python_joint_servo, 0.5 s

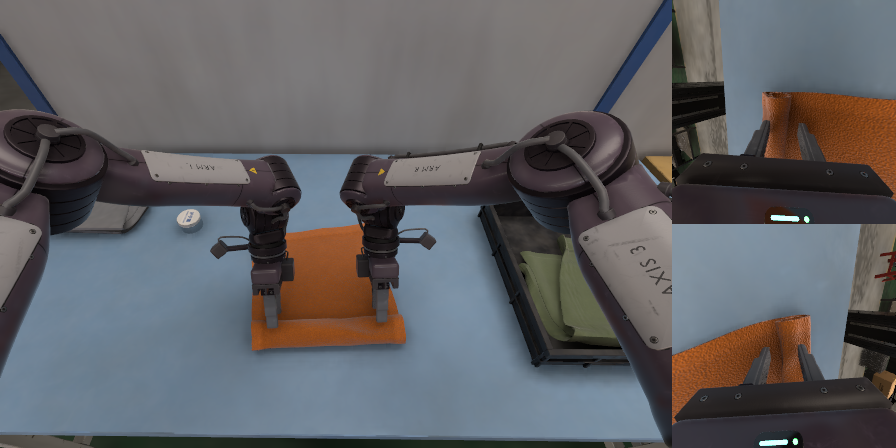R joints 93 3 -132 64 -72 48 52, 440 -86 38, -53 -2 -85, -85 -5 53, 39. L joints 94 13 -129 72 -71 43 57, 428 122 39, -53 -3 -85, 85 4 -53, 39. Torso joints 759. Base. Head 0 49. Camera 136 0 647, 66 0 -76, 0 -100 0
right.servo_j([1.626, 0.047, -2.311, 1.113, -1.249, 0.833, 0.915])
right.gripper.move(0.039)
left.servo_j([1.638, 0.224, -2.259, 1.261, -1.232, 0.745, 0.999])
left.gripper.move(0.039)
torso.move(0.759)
base.move(0.000, 0.000, 0.000)
head.move(0.001, 0.851)

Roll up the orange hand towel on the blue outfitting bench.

right.servo_j([1.644, 0.092, -2.270, 1.187, -1.231, 0.756, 0.961])
right.gripper.move(0.046)
left.servo_j([1.654, 0.259, -2.232, 1.322, -1.217, 0.682, 1.041])
left.gripper.move(0.046)
